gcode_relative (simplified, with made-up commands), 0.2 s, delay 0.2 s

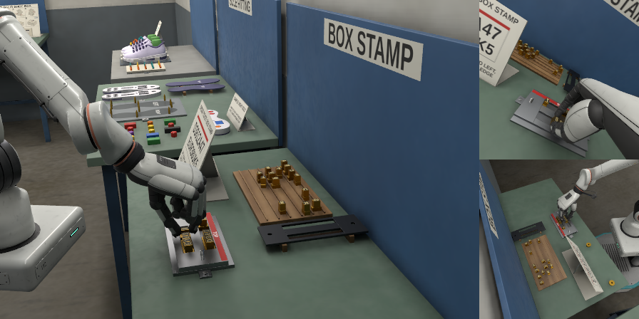R 527 -64 44, 3 12 -99, 95 31 6, 2, tips 22 50 176, 23 84 178, 9 63 94, -14 59 84, -31 58 76. Base. Camera 810 -1025 563, -15 92 -35, 99 15 -4

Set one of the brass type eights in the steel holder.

G91 G1 X0.9 Y-0.7 Z-0.7 A0.0 B0.0 C0.0 S0.0
